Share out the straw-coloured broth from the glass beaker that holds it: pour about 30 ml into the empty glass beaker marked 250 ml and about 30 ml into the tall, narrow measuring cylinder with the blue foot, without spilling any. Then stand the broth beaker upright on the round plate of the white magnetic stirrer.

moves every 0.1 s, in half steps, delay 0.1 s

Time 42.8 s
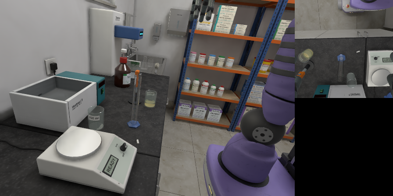C524 R543490403500600500484500401126t518426647i518574647m482574647r482426647e598471359

hold
R499508507500502500500t500506500i500494500m500494500r500506500
R494520516501504502500t500512500i500489500m500489500r500511500
R489536529500506504500t500511500i500489500m500489500r500511500
R486550542501508506500t500509499i500491499m500491499r500509499
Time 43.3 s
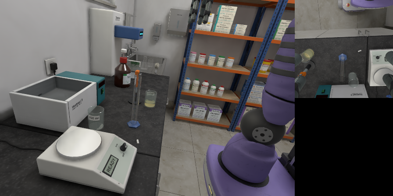C524 R542494406499600500482500402113t518435647i518565647m482565647r482435647e598471359

R484562551503512507500t500501501i500494501m500494501r500506501
R481570555503514507500t500514503i500475502m500475502r500525502
R482574557502514510500t500498500i500499500m500499500r500501500
R483576558502514510500t500499498
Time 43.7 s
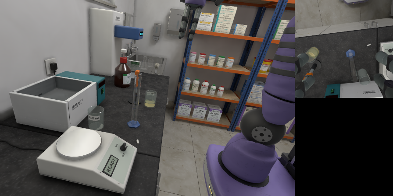C524 R538508417494600502473500404086t518446649i518548649m482548649r482452649e597471360

R485576558504514509500t500496498r500489498
R484578556505514511500
R486578555505514511500
R488578556505516511500
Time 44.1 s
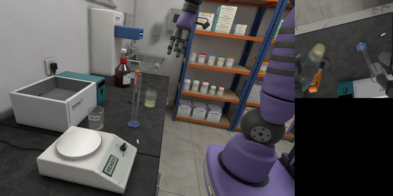C524 R534526430487599505463500407099t518442647i518557647m482557647r482442647e594471362

R489580553505516511500
R491580552507514510500
R491580552508514512500
R490582551508514512500
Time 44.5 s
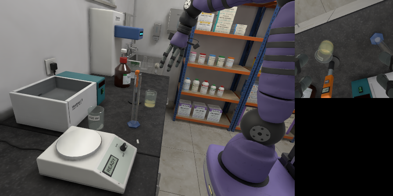C524 R531544443480597511453500412099t518442647i518557647m482557647r482442647e590472366

R492582550508514512500
R491582548508514512500
R491584548508514512500
R489584547509512509500
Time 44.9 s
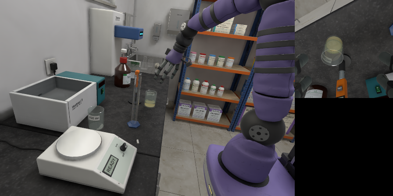C524 R529562454473594518443500418099t518442647i518558647m482558647r482442647e584473373

R488578541508510507500
R486566533506508508500
R488552526
R489538518503502501500
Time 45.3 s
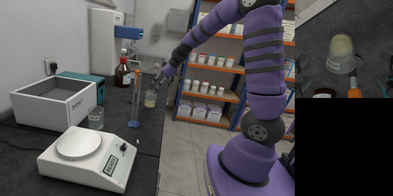C524 R526579463469592525438500422099t518442647i518558647m482558647r482442647e576477382

R489522509
hold
R500500500501500502500
hold
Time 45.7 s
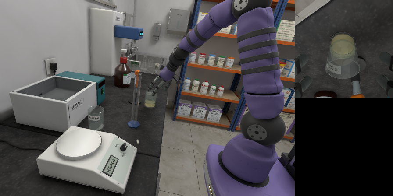C524 R524583465469591526437500422099t518442647i518558647m482558647r482442647e573479386

hold
R500500500t500501500
R496512506t500506500i500496500m500496500r500505500
R488526512
R479540521i500496500m500496500r500505500
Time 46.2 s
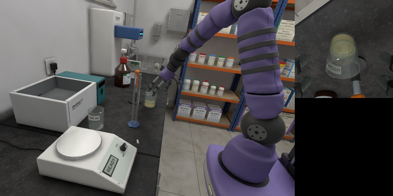C524 R524584465468591526437500422097t518444647i518557647m482557647r482443647e573479387

R472548526i500496500m500496500r500505500
R474552525i500496500m500496500r500505500
R478548519t500501500i500496500m500496500r500505500
R485536511t500503500i500496500m500496500r500505500
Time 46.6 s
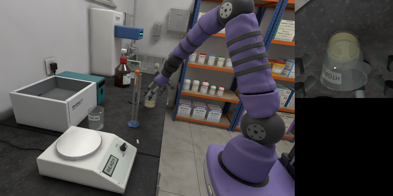C524 R519594470469591526437500422088t518448647i518552647m482552647r482450647e567485396

R493528508t500504500i500496500m500496500r500505500
R495522504i500495500m500495500r500505500
R498516501t500503500i500495500m500495500r500505500
R500508500t500503500i500495500m500495500r500505500
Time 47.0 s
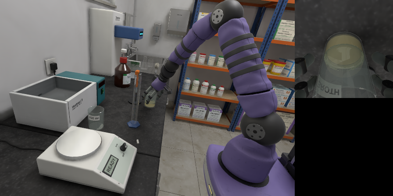C524 R516601472468591526437500422079t518452647i518547647m482547647r482455647e564489401

Rt500503500i500495500m500495500r500505500
Rt500503500i500495500m500495500r500505500
Rt500504500i500495500m500495500r500505500
Rt500505500i500495500m500495500r500505500
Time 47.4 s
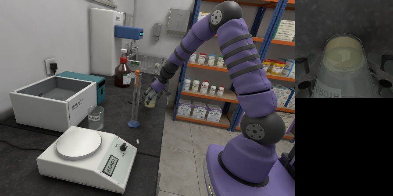C524 R516603472468591526437500422071t518455647i518542647m482542647r482460647e564489401

Rt500505500i500495500m500495500r500505500
Rt500505500i500500499m500495500r500501500
Rt500505500i500501500m500495500r500499500
Rt500505500m500495500
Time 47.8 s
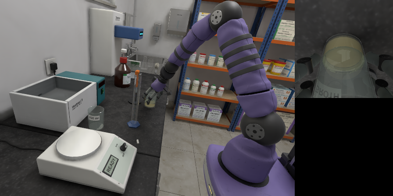C524 R516602472468591526437500422062t518460647i518538647m482536647r482464647e564489401

Rt500503499i500495499m500495499r500506499
R500496500t500511498i500482497m500483496r500518497
R499486498t500519495i500471493m500472491r500528492
R498470496500502500500t500522495i500469492m500469490r500530491
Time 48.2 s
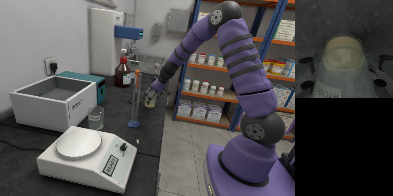C524 R516602472468591526437500422058t519464646i518537646m482533647r482465646e564489401

R492454493499502498500
R484444485497502497500m500471491
R474434472495506494500
R463428462493508490500
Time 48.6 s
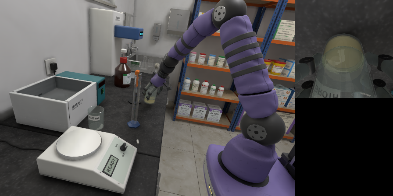C524 R514593470470592525436500423055t519464646i518536646m482531646r482467646e564486395

R452426452491510489500
R445432446489514490500
R440436442488514488500
R439442438488514488500
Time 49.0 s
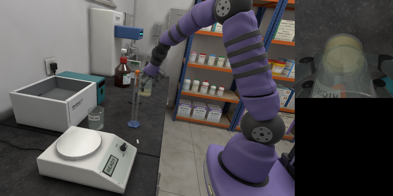C524 R505578460479595521430500428055t519464646i518536646m482531646r482467646e559483384

R437450439486516489500
R436454437485518487500e455520479
R437460434485518487500
R435464431483518488500
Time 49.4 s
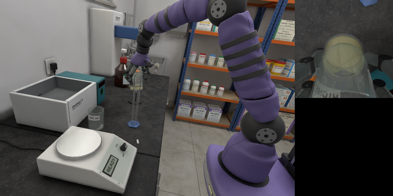C524 R491566446490599513422500438055t519464646i518536646m482531646r482467646e551486378

R438468432482520489500
R438474432480520489500
R442482430480522489500
R446488430481522491500
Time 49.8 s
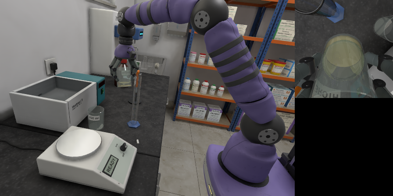C524 R477559430500600500413500450055t519465646i518536646m482531646r482467646e541493377

R448496429479522492500
R452504429479524492500
R458514431479526492500
R463522433478526495500
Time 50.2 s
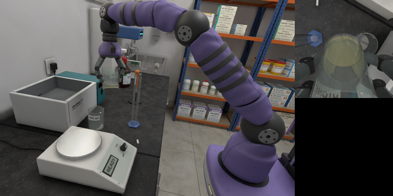C524 R465559414506599484406500467055t519465646i518536646m482531646r482467646e531502379

R469534437479526497500
R475544441479526498500
R484552446481526498500e494502483
R490556454484526499500e496498482
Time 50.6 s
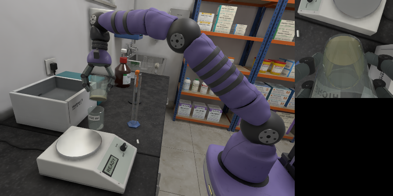C524 R458566399505594468401500486055t519465646i518536646m482531646r482467646e527506378

R495556465487522500500e499496487
R500548476487516501500
R501538484492512502500
R501528488496508500500
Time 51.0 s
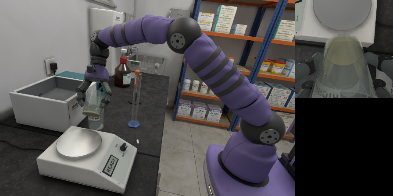C524 R456578391499590457400500503055t519465646i518536646m482531646r482467646e527506375

R501514493497504499500
hold
hold
hold
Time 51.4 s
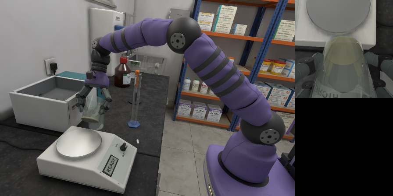C524 R456583389497589455400501507055t519465646i518536646m482531646r482467646e527506375

Ri501470492m501472492r501528492
Ri501470492m501472492r501528492
R500496500i501470492m501472492r501528492
Ri501470492m501472492r501528492
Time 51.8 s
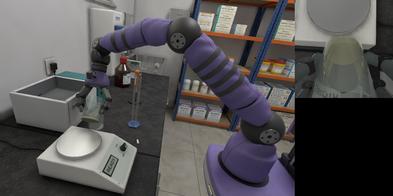C524 R456582389497589455400501507055t519465646i518536646m482531646r482467646e527506375

Ri501470492m501472492r501528492
R503498501i501470492m501472492r501528492
Ri501470492m501472492r501528492
Ri501470492m501472492r501528492
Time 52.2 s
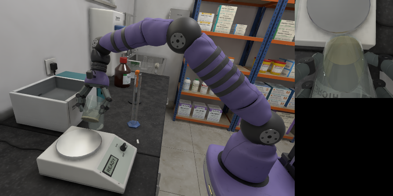C524 R456582389497589455400501507055t519465646i518536646m482531646r482467646e527506375

Ri501470492m501472492r501528492
Ri501470492m501472492r501528492
Ri502470492m502472492r502528492
Ri502470492m502472492r502528492
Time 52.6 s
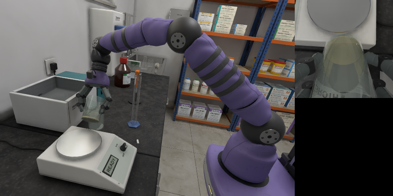C524 R456582389497589455400501507055t519465646i518536646m482531646r482467646e527506375

Ri502470492m502472492r502528492
Ri502470492m502472492r502528492
R500498500495500503500i502470492m502472492r502528492
R501500502486500502500i502470492m502472492r502528492
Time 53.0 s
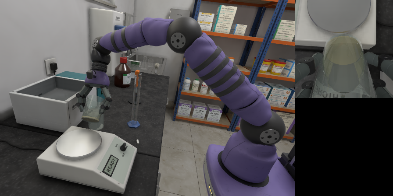C524 R456582389497589455400501507055t519465646i518536646m482531646r482467646e527506375

R502504504477500502500i502470492m502472492r502528492
R500506504472500502500i502470492m502472492r502528492
R500504504472500502500i502470492m502472492r502528492
R500502504472500502500i502470492m502472492r502528492
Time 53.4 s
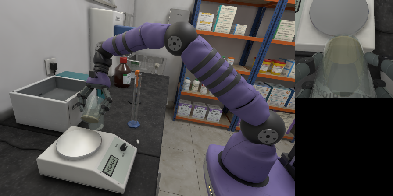C524 R456583389496581442400500507055t519465646i518536646m482531646r482467646e526510382

R502500504477500502500t499523494i500468491m500469490r500531490
R502498504483500501500
R501498502487500501500
R501498502489500501500
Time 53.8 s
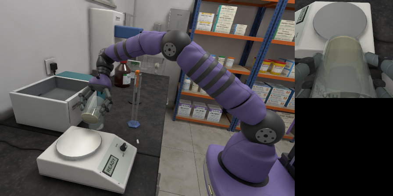C524 R456583390495570429400500507055t519465646i518536646m482531646r482467646e525515389

R501498502491500500500
R501498502492500502500
R501496502492500502500
R501496502491500500500
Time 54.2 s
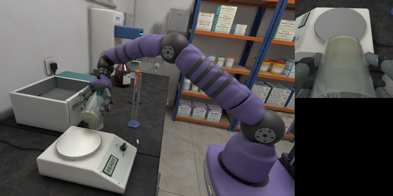C524 R456583390495564424400500507055t519465646i518536646m482531646r482467646e524517392

R501498502491500500500
R501500502494500501500
R501498502496500502500
hold
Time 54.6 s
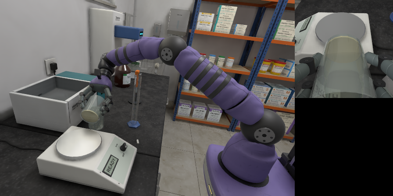C524 R456582390495560420400500507055t519465646i518536646m482531646r482467646e524520394

hold
hold
hold
hold
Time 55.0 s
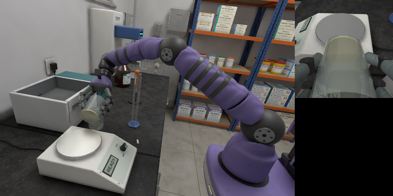C524 R456582390495559420400500507055t519465646i518536646m482531646r482467646e524520395

R501500497506500499500
R500500496514500498500
R499496494523500498500
R499496494528500498500
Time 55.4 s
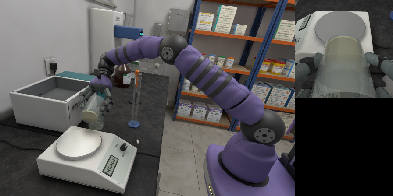C524 R456582390495563423400500507055t519465646i518536646m482531646r482467646e524518392

R500490491530500497500
R502484490528500498500
R508470494522504499500
R516454501513508499500e523460468
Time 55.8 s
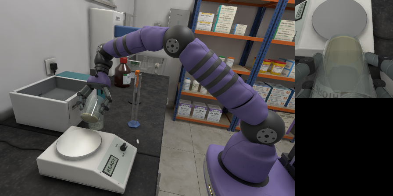C524 R456581388496578438400500507055t519465646i518536646m482531646r482467646e526510384

R528440507506510499500
R536430512504514498500
R545422521502518499500
R550420523500520500500
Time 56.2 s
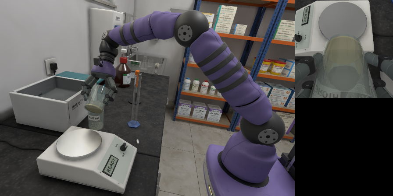C524 R462569390492583444401500515055t519465646i518536646m482531646r482467646e533500378

R553422524498522501500
R556426527496522502500
R559434528496522500500
R558444526494520501500
